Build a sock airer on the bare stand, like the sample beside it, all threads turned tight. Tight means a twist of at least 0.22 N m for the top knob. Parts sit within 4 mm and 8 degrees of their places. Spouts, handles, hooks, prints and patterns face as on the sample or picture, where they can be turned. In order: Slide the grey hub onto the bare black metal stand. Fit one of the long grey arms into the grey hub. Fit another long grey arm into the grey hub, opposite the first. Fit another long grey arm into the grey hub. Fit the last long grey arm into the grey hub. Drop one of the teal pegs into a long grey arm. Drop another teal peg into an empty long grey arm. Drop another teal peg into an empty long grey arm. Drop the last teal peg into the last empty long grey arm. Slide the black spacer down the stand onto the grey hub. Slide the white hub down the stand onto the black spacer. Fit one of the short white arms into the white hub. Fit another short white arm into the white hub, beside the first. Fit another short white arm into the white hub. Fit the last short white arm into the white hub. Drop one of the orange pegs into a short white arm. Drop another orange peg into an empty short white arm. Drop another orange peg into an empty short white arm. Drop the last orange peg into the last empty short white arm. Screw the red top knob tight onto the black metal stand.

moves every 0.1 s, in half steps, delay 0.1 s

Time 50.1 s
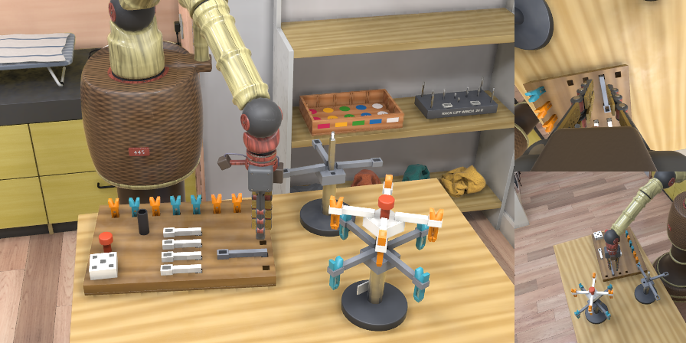C533 R502738566500600501498501400027e456619648

R496530500500488500500
R497520502
R499508503
hold
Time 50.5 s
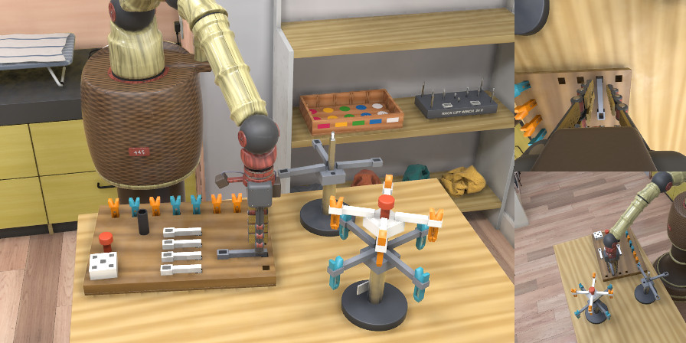C533 R501746565500600501508501400027e456624645

hold
hold
hold
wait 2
R498508504
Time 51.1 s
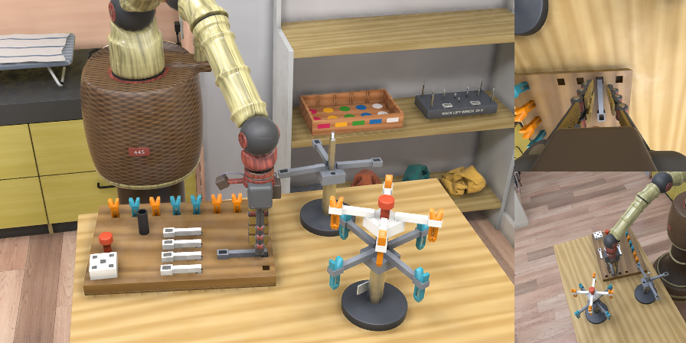C533 R501747565500600500508500400027e456624645

R498518504499502498480
R498522504
R498516501
hold
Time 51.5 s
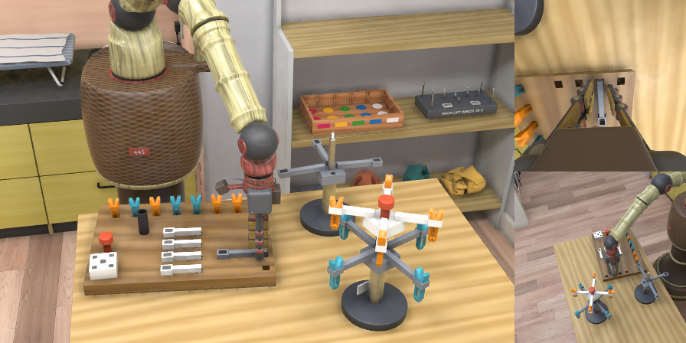C533 R501751566500600500507500400027e457626645

hold
R497498502
hold
hold
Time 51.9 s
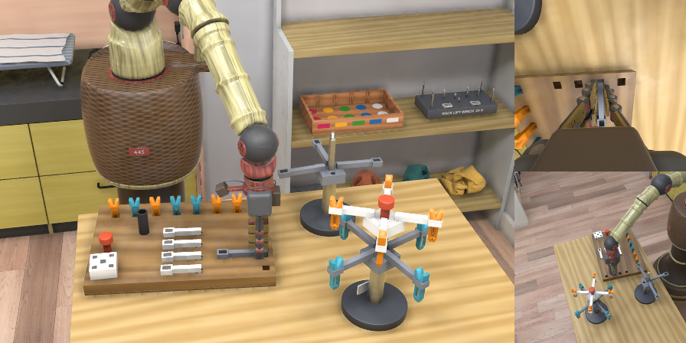C533 R501752566500600500507500400012e457627644

hold
R498484504500500500495
R498468504
R498450501
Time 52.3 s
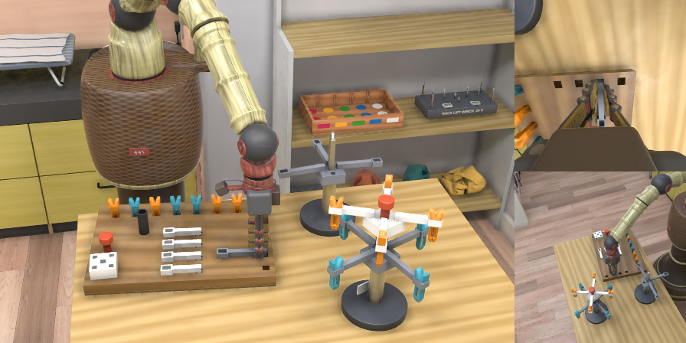C533 R501750566500600500507500400011e457627645

R499444503500498500500
R503444505500492500500
R507448508500484500500
R515450514501474502500
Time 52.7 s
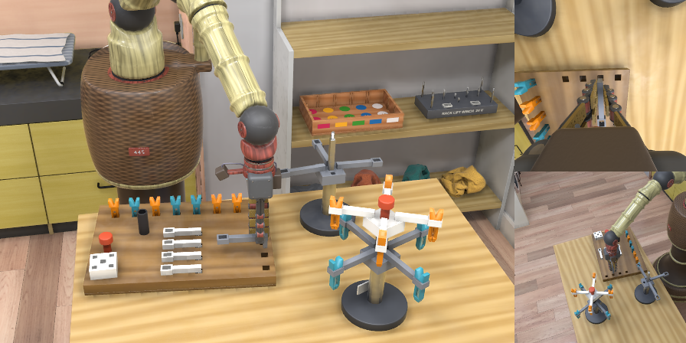C533 R502739566501600500511500401011e456620647

R525452522501466502500
R533454529500462500500
R538456533500462500500
R539456535500462500500
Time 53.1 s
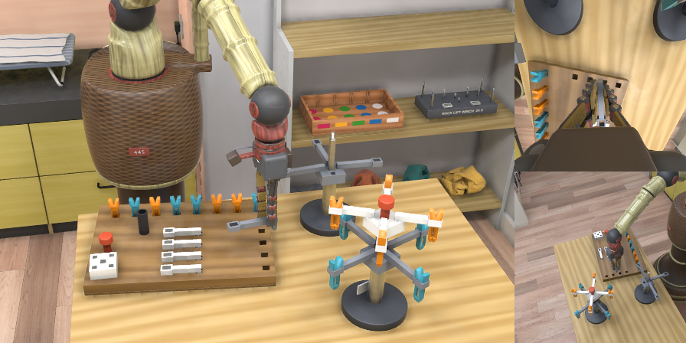C533 R508730571500600500536500407011e457615651

R538458533500462500500
R538460533500462500500
R538462533500462500500
R539464535500462500500
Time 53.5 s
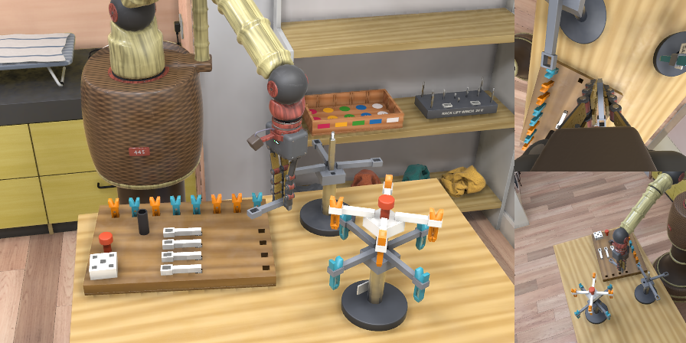C533 R517722578500600500561500420011e461610657

R538464533502462499500
R540464532502462499500
R538468533500464500500
R539472535500464500500
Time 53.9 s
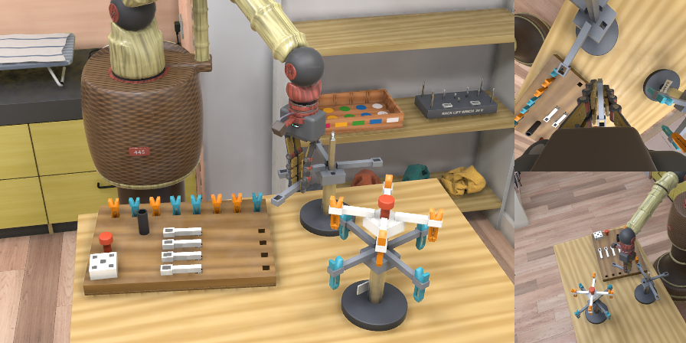C533 R526715585500600500581500441011e464607661

R539474535500462500500
R540478532500462500500
R538482533500462500500
R538490533502462499500
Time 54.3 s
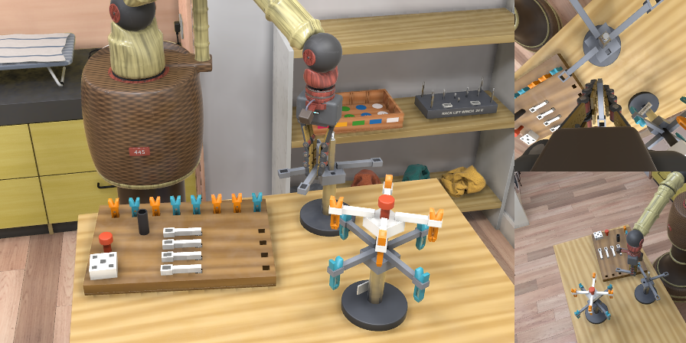C533 R535711592499600500594500466011e468605665

R537494531501462497500
R534498531499462498500
R528502528500462500500
R522504522500462500500
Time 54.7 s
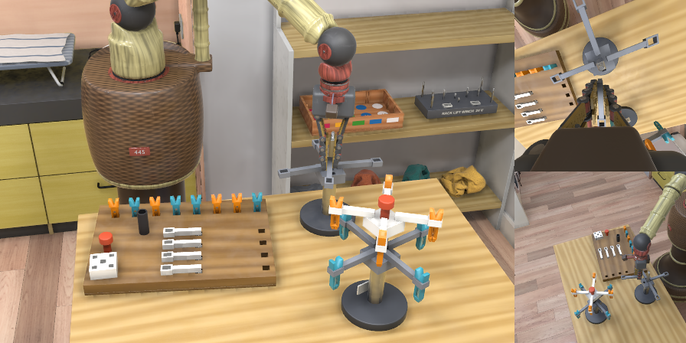C533 R543711598500600500600500494011e471606669

R516506516500464500500
R509504511499472498500
R501502506499480498500
R498500504
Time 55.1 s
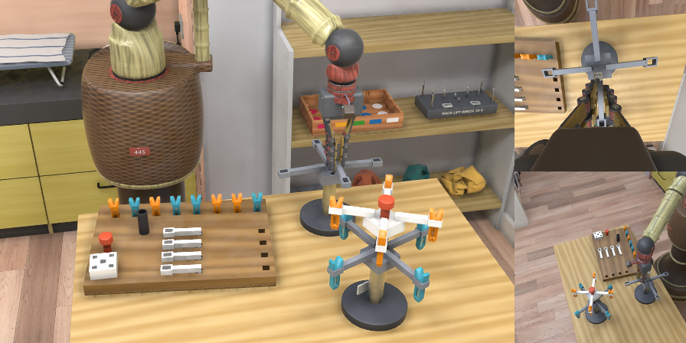C533 R546713601500600500598500518011e474607670

R498500504500496500500
hold
hold
R497496502
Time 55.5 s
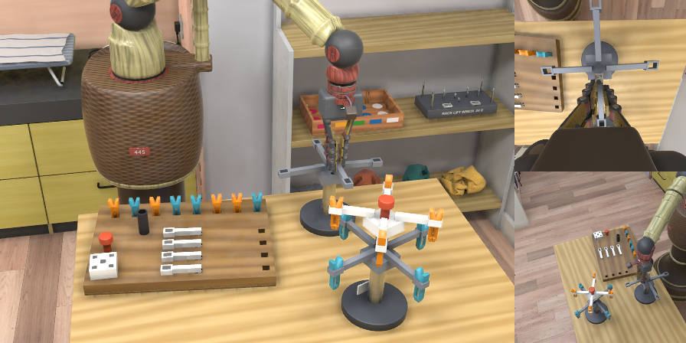C533 R546714601500600500598500521011e474607670

R497496502
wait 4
R496498509
R495502512
R495502512500498500500
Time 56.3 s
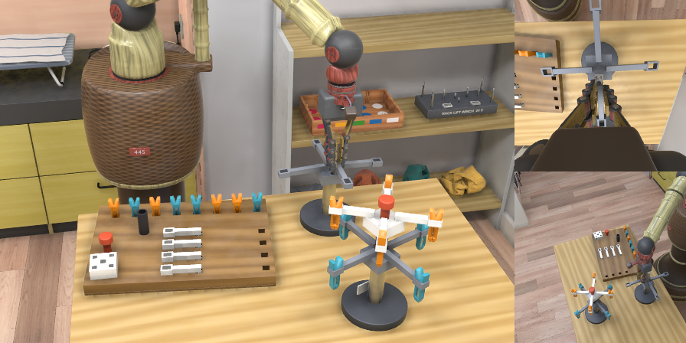C533 R546714602500600500598500521011e474607670

R496500509
R497504506
R498510504
R498518501
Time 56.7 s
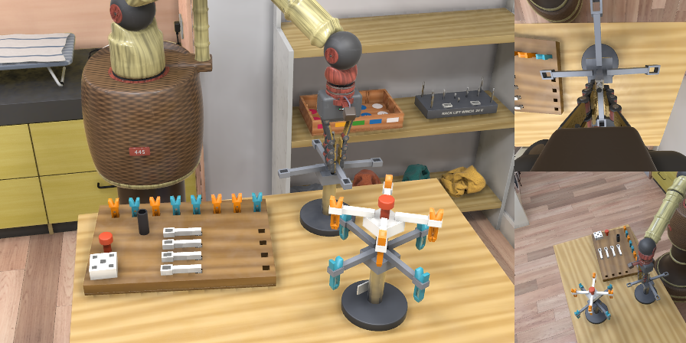C533 R546716603500600500598500522011e474607671

R498520501
R498520504
R498512504
R498506504
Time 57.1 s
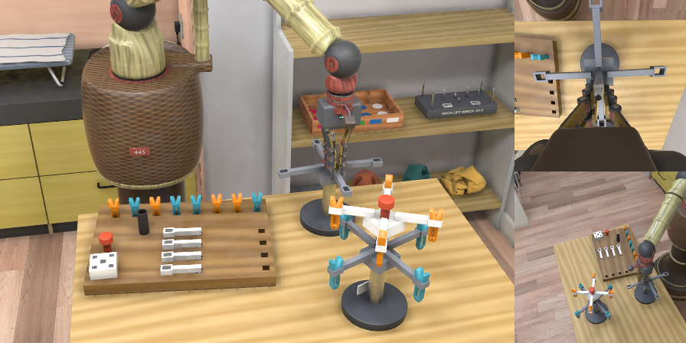C533 R546721603500600500598500522011e475609670

R497498502
hold
hold
R497498502500500500513
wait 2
